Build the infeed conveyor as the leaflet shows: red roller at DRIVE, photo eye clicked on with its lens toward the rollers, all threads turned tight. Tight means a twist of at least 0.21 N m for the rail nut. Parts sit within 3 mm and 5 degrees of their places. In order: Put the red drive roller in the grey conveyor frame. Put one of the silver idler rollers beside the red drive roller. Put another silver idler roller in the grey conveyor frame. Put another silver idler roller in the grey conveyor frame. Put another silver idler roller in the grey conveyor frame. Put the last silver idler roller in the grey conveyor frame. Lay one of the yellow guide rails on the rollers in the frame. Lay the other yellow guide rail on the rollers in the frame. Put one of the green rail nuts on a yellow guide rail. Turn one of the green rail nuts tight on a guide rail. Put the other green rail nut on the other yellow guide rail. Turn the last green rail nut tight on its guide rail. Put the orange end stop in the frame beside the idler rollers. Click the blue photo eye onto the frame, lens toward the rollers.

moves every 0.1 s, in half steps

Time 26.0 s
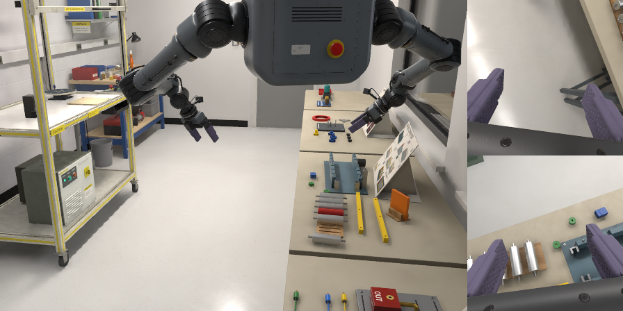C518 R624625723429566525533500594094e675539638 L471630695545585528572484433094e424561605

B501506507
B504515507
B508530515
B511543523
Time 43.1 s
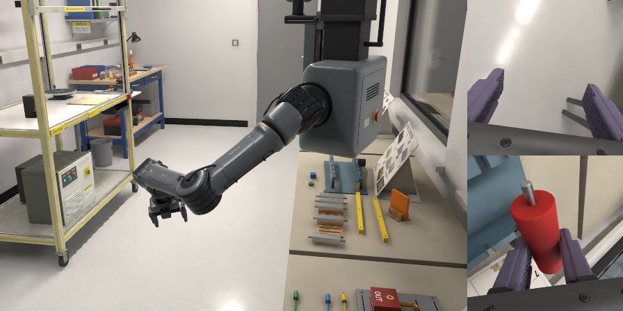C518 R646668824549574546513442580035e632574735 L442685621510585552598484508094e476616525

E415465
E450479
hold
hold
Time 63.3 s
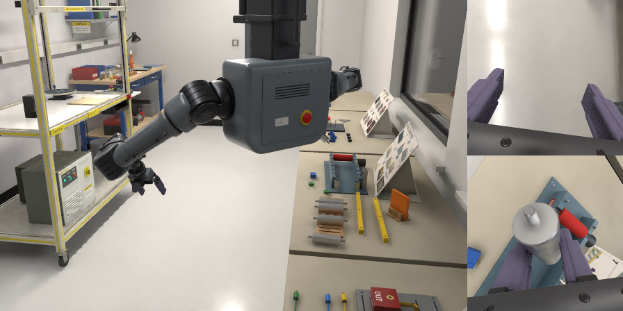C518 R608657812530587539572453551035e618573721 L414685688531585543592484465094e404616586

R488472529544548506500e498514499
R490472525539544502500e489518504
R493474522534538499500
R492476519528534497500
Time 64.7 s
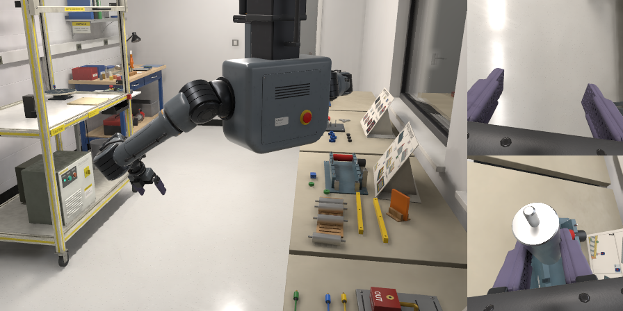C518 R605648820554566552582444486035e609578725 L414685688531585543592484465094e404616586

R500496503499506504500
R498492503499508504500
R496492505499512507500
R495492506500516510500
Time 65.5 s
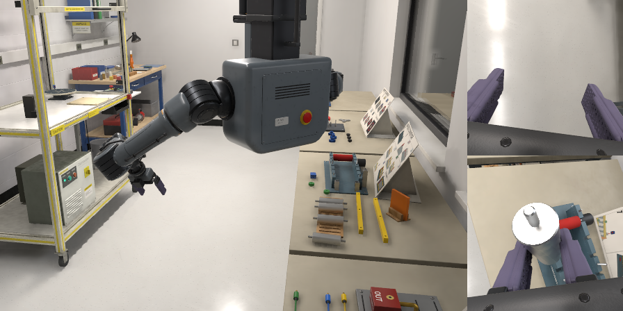C518 R604644822553575540585457468035e599577728 L414685688531585543592484465094e404616586

R495486506502528520500
R495488506503528522500
R495486506506532525500
R495484506510536526500e464486507
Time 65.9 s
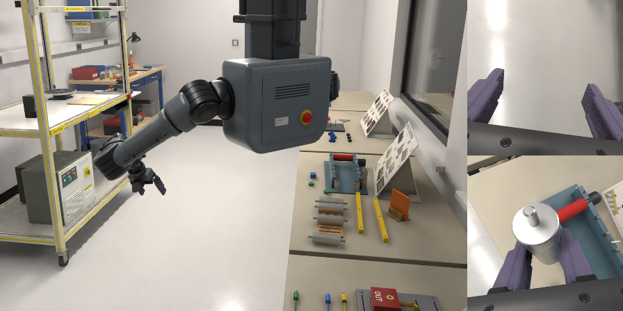C518 R603642823548582532582471451035e589574731 L414685688531585543592484465094e404616586

R497484508514542531500e468482505
R498482509522554540500e482476504
R496480512528560542500e516486499
R500480513529556538500e552504492
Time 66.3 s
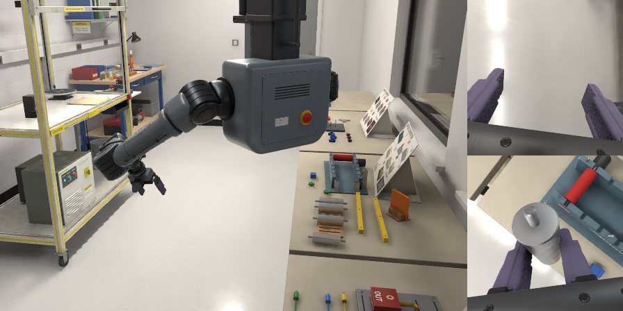C518 R602638825533590528558504419035e586570731 L414685688531585543592484465094e404616586

R504482511528550529500e564520489
R505482509530546523500
R505484509531544522500
R508484509532544517500
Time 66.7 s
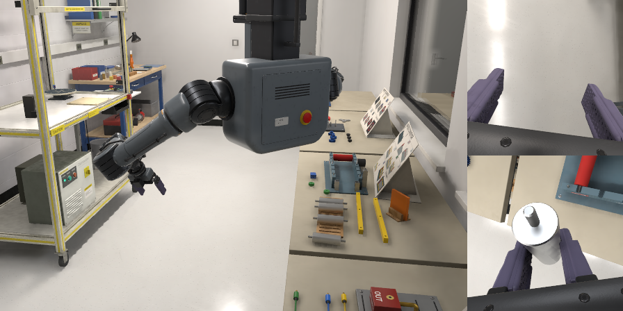C518 R603634827527588538522532408035e600576728 L414685688531585543592484465094e404616586

R508482509533544516500
R509482507534544511500
R515482507534544509500
R515482507535544507500
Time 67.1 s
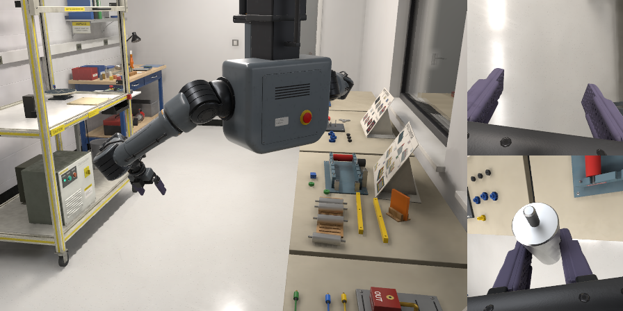C518 R606630829534580549488556418035e609580724 L414685688531585543592484465094e404616586

R516480505535542504500
R519482502533542500500
R522482502530542498500
R520484500526538495500
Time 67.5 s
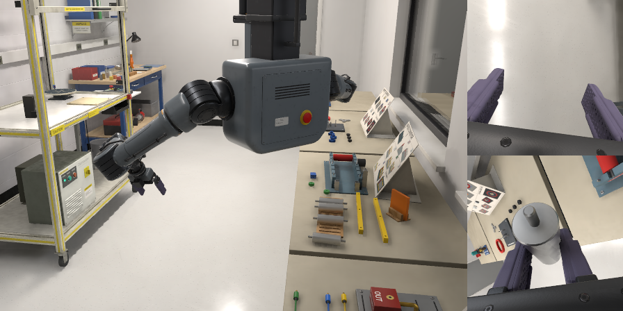C518 R610626829550567554464573442035e611583723 L414685688531585543592484465094e404616586

R517486498521530496500
R514490498516524495500
R511492499511518496500
R507494498507512498500
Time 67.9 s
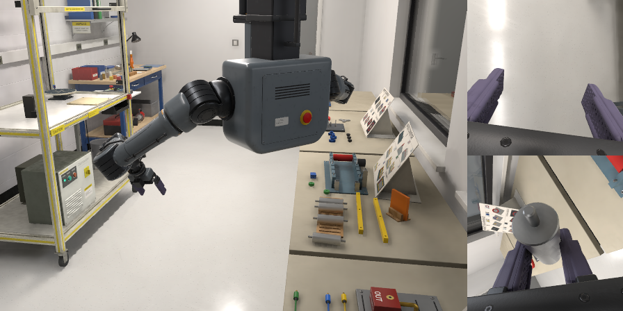C518 R613624829563559551457581460035e609585724 L414685688531585543592484465094e404616586

hold
hold
hold
hold
R502498501500502500500
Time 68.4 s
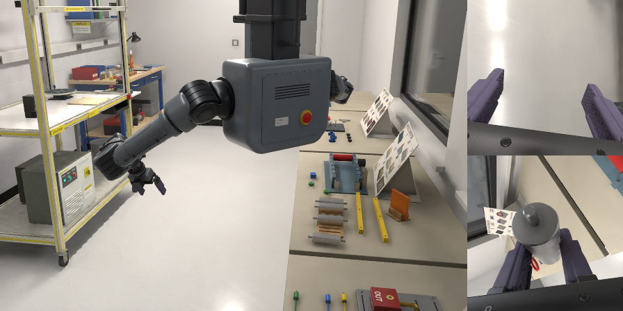C518 R614624829564558550456581462035e609585724 L414685688531585543592484465094e404616586

R503498500500506503500
R504496498499510507500
R508496496500516510500
R512496494502522514500
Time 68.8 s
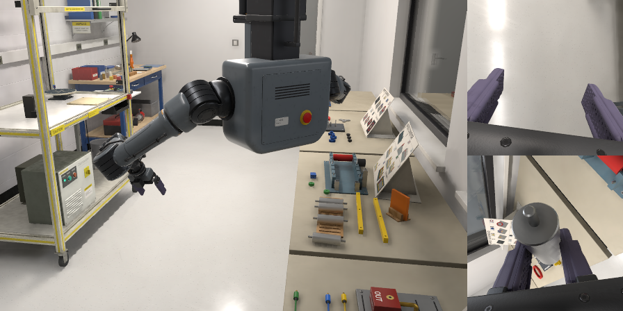C518 R615623828565562544448579467035e606584725 L414685688531585543592484465094e404616586

R513496493505528516500
R515494491507534521500
R519494489509542527500
R524496486516556535500
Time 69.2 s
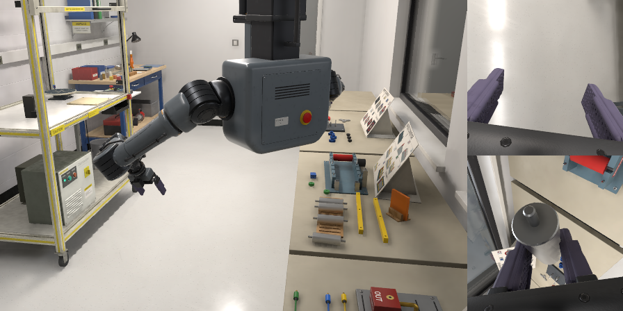C518 R619622826563572529427568490035e600582727 L414685688531585543592484465094e404616586

R529498482525572542500
R529498479534580544500
R528498481539574538500
R528500484538566527500
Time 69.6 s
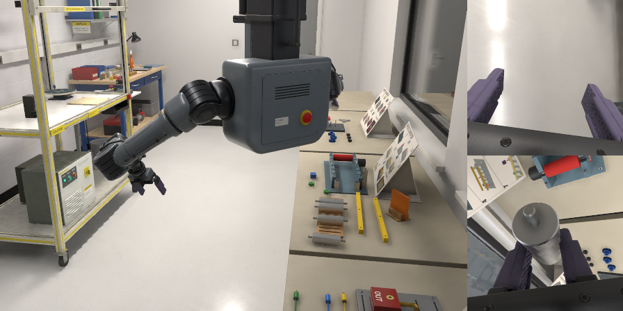C518 R624622822552584517420541543035e599579728 L414685688531585543592484465094e404616586

R525500487536558518500
R521500489537554514500e527524488
R525500487537554511500
R527500485535552507500
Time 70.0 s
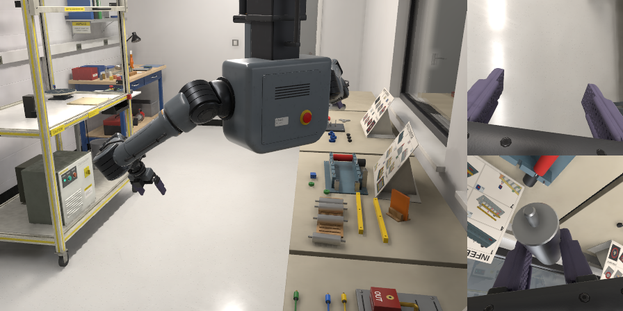C518 R630623819550585519443515581035e605584725 L414685688531585543592484465094e404616586

R527502485535552504500
R528502484534552499500e519528485
R528502481531550496500e518522486
R526500482528546494500e514520488
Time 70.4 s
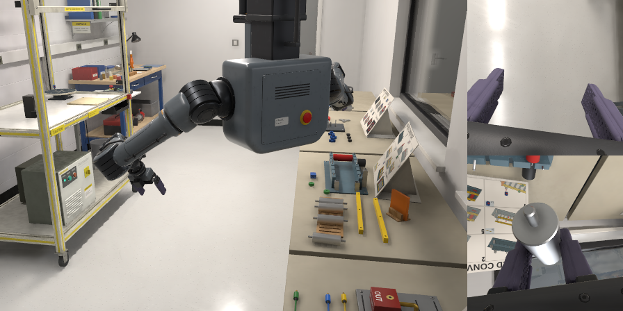C518 R637623815558579519483489598035e609591722 L414685688531585543592484465094e404616586

R525502481525542491500e510514490
R522504482522538492500e509510492
R519502485518534494500e506506495
R515502487512528494500e501502498
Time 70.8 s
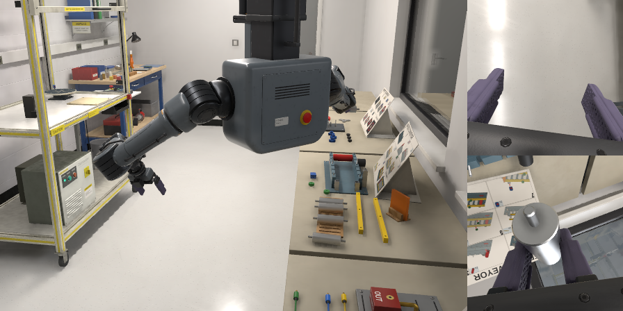C518 R641624811567573513510474596035e611593720 L414685688531585543592484465094e404616586

R511500489508520493500e503502500
R508500493504510495500e501500498
Re500498500
hold
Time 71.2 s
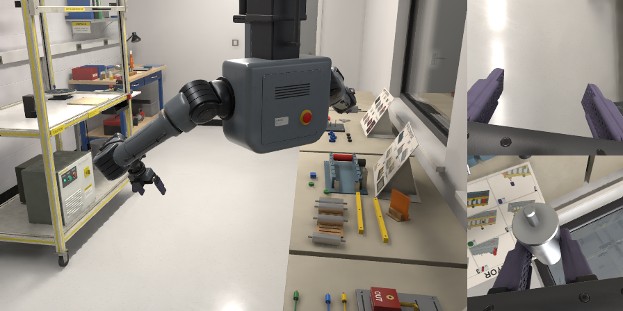C518 R643624810570571510515471595035e611593720 L414685688531585543592484465094e404616586

hold
hold
R500502500 L500504500
R500512500e500514500 L500514500e500514500
R500528500e500530500 L500528500e500530500
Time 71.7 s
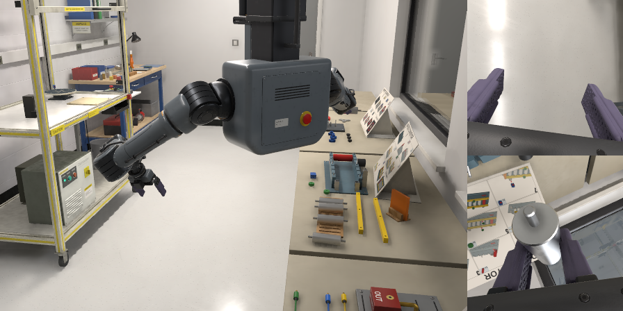C518 R643626810570571510515471595035e612594720 L414687688531585543592484465094e404617586

R500542500e500542500 L500542500e500540500
R500550500e501544498 L500550500e502544501
R500548500e501544498 L500548500e502544501
R500540500e500542500 L500542500e500542500
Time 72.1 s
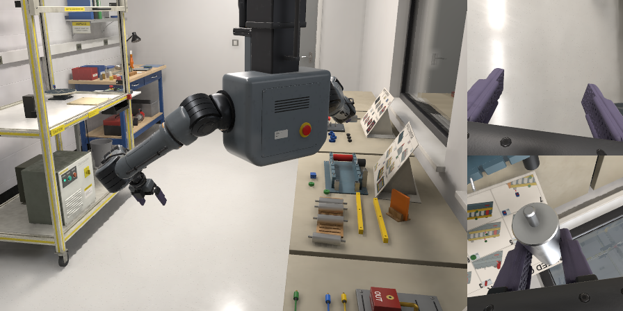C518 R643637810570571510515471595035e612604720 L414698688531585543592484465094e404626587

R499538502502500501500e500540500 L500542500e500542500
R499538502e500540500 L502540501e500540500
R500540500e500540500 L502540501e500540500
R500538500e500540500 L500538500e500540500
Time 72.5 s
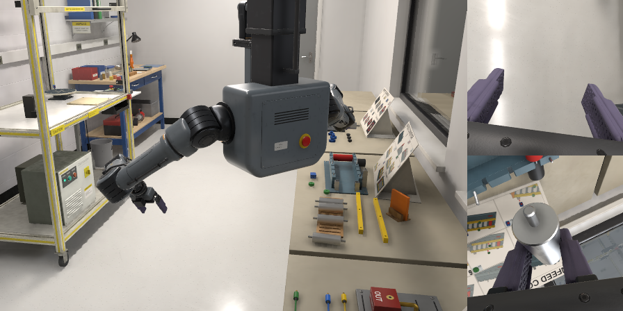C518 R643646810569571511516471594035e612613720 L414707688531585543592484465094e404635587

R500536500e500538500 L500538500e500540500
R500536500e500538500 L500536500e500538500
R500528500e499536502 L500530500e498536499
R500514500e499524502 L500516500e496524499
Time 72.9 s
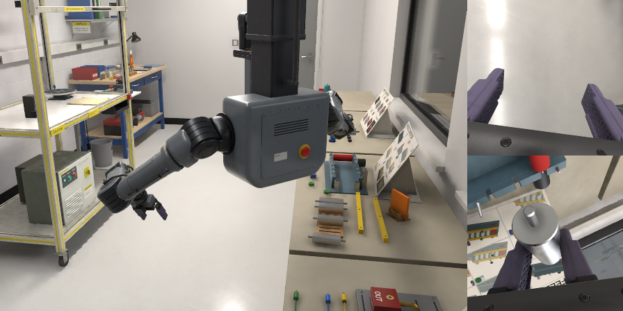C518 R642653810569571511515471594035e612621720 L414714688531585543592484465094e404644586

Re499510502
hold
hold
hold
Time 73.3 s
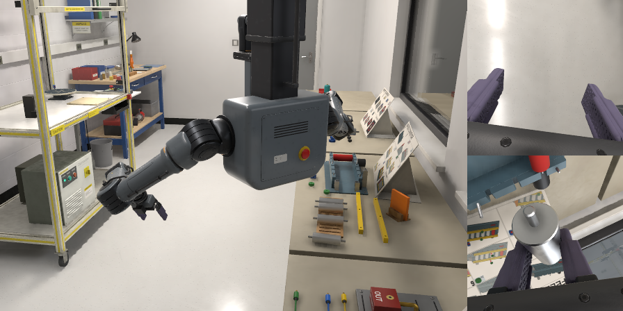C518 R643653810569571511515471594035e611623720 L414714688531585543592484465094e404645586

R500504500
R500520500
R500540500
R500562500
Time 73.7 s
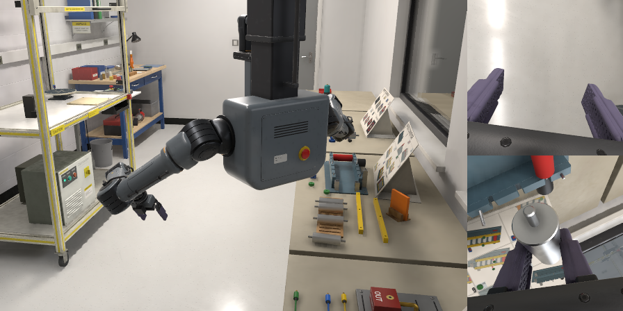C518 R643658810569571510516471594035e612624719 L414714688531585543592484465094e404645586

R500576500501500498500
R500582500
R500582500
R500568503500500500500
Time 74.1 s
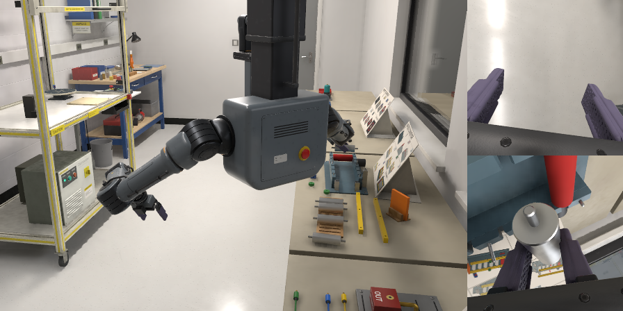C518 R643677810570571510516471594035e611628718 L414714688531585543592484465094e404645586

R500552503
R499536502
R500524500
R500512500
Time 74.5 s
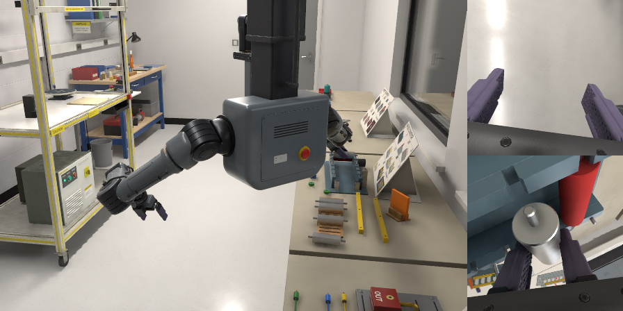C518 R643685810570571510516471594035e609630718 L414714688531585543592484465094e404645586

hold
hold
hold
R500500500e498494503
R498504499
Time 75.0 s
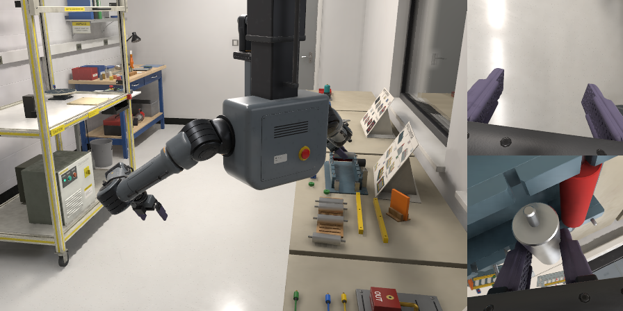C518 R643685810570571510516471594035e609629718 L414714688531585543592484465094e404645586

R498512499
R497520500
R500524500
R499522502
